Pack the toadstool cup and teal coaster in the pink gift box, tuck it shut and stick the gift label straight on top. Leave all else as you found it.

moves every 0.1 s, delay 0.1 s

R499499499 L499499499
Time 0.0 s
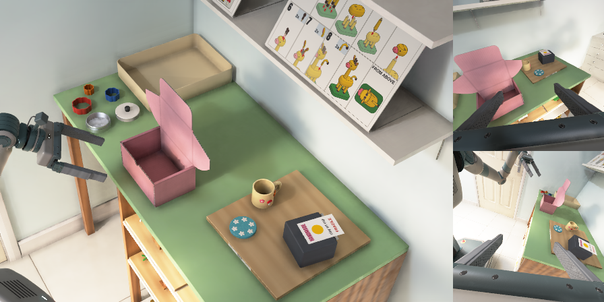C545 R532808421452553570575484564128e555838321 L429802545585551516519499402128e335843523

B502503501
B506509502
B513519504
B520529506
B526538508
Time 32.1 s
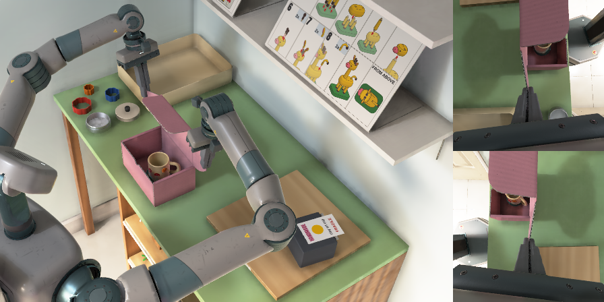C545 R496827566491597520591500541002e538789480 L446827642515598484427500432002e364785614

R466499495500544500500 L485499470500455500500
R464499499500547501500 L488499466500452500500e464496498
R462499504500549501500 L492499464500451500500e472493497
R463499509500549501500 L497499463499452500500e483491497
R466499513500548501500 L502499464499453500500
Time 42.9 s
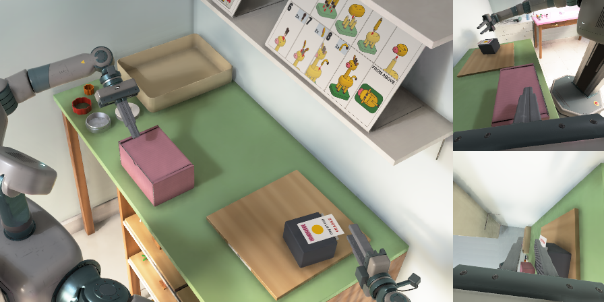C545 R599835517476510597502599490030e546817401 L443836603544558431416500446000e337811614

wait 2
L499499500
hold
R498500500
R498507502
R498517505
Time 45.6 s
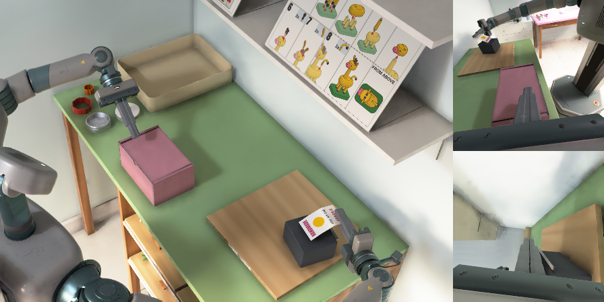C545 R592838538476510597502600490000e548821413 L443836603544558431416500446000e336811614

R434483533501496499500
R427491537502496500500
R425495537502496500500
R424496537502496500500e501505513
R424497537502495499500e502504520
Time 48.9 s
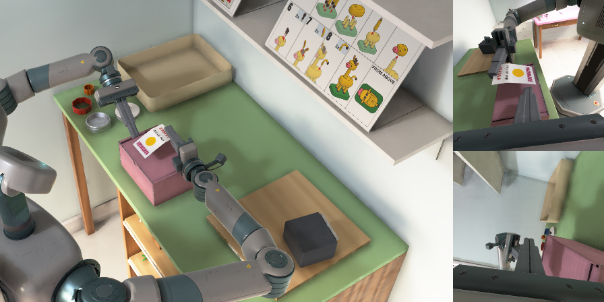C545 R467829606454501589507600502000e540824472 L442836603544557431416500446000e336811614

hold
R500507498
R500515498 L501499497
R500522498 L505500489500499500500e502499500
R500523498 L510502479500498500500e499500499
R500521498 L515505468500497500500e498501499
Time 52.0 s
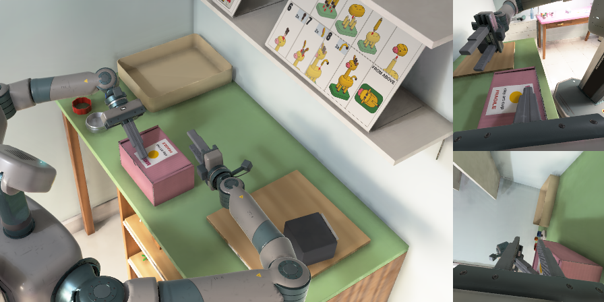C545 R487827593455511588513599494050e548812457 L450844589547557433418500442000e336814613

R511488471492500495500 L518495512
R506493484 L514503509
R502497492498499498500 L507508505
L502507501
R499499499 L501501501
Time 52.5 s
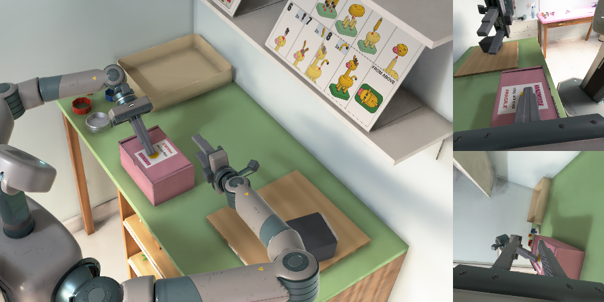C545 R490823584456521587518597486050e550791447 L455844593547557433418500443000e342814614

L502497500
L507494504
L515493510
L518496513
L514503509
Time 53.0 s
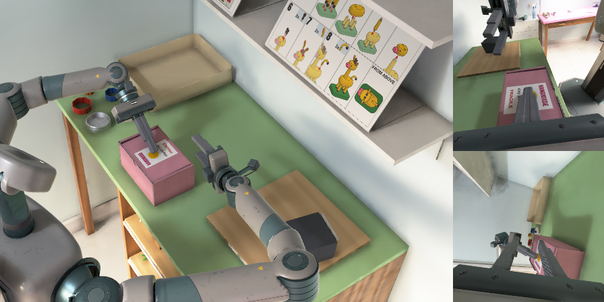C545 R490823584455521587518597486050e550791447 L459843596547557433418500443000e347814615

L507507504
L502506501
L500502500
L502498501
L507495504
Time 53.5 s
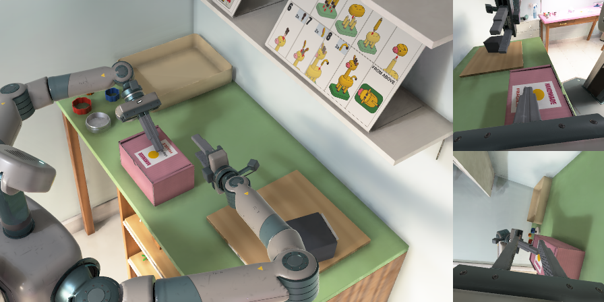C545 R490823584455521587518597486050e550791447 L462844597547557433418500443000e350815615

L515493510e520493501
L518495512
L514502509
L507507505
L502507501
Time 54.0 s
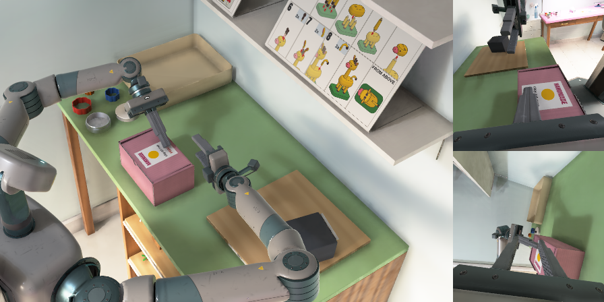C545 R490823584455521587518597486050e550790447 L467844601547557433418500443000e357813615

L496504497
L488504491
L479505485
L472505480
L467505476
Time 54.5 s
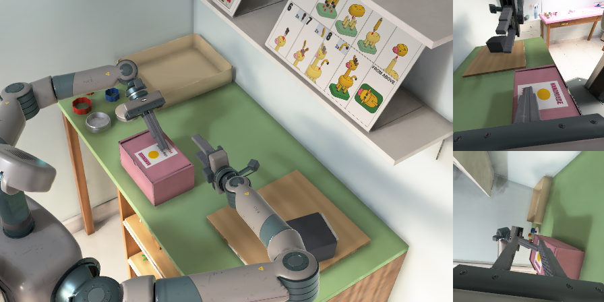C545 R490823583455521587518597486050e550791447 L464844598548557433418500442000e353814615

L466505475
L467500477500500501510
L470492482500500501507
L470477492500499500519e470488496
L468458507499495499500e466479495
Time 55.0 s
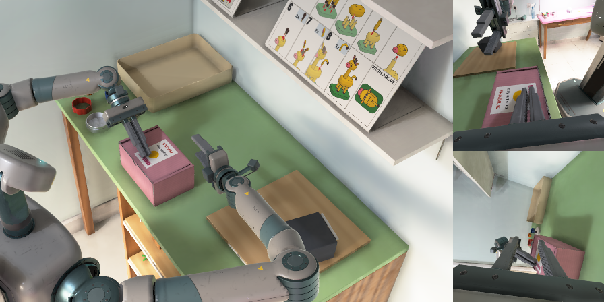C545 R490823584455521587518597486050e550791447 L449842590548557433419500442015e335814613

L463447521498490498526
L458448529496485496500
L458456529495484496508
L464468524496486496500
L475478517497490497500
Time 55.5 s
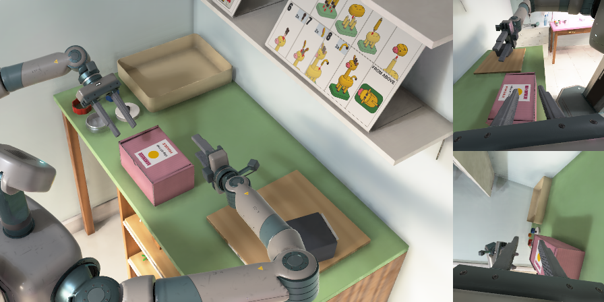C545 R490823584455521587518597486050e550791447 L433823601562552441431500427050e314806608

L487488508
hold
hold
hold
hold
hold
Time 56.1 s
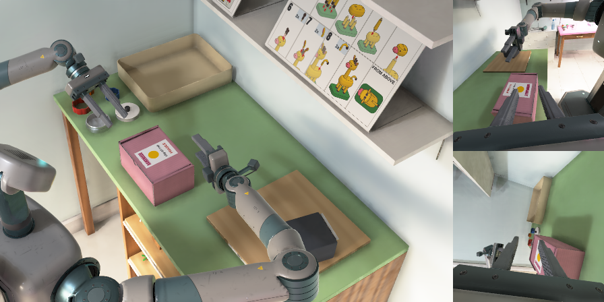C545 R490823584455521587518597486050e550791447 L430820604566550444435500424050e310805607

hold
R499499498 L501499498
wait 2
L500499498
hold
R500499499
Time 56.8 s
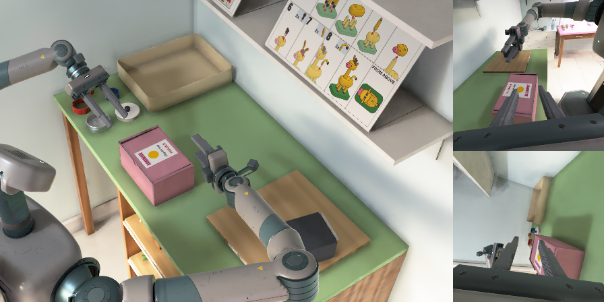C545 R490823584455521587518597486050e550791447 L430820603566550443435500424050e310805607

hold
hold
hold
hold
hold
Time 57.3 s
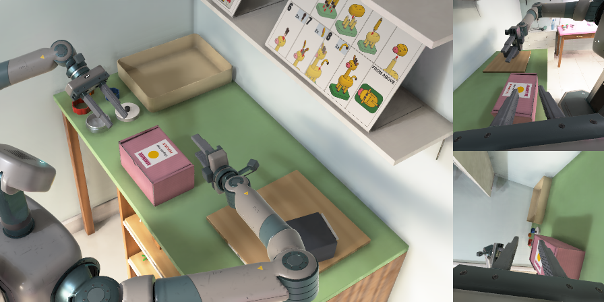C545 R490823584455521587518597486050e550791447 L430820603566550444435500424050e310805607

done
